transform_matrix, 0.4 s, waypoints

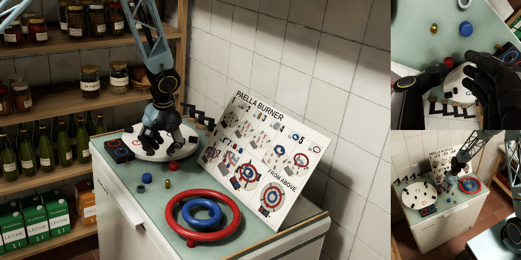R 666 55 981, 14 22 -97, -54 83 11, 27, tips 0 -26 176, 30 24 178, 0 24 178, -30 25 178. Base. Camera 119 -906 1623, 51 73 -46, 83 -55 5
matrix: -0.831 -0.539 0.138 0.666 -0.504 0.835 0.221 0.055 -0.235 0.114 -0.965 0.981; gripper: 0.027; thumb: 0.000 -0.026 0.176; index: 0.030 0.024 0.178; middle: 0.000 0.024 0.178; ring: -0.030 0.025 0.178
base: 0.000 0.000 0.000

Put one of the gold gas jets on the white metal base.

matrix: -0.770 -0.638 0.008 0.654 -0.638 0.770 0.001 -0.005 -0.007 -0.005 -1.000 1.002; gripper: 0.028; thumb: 0.000 -0.027 0.176; middle: 0.000 0.025 0.178
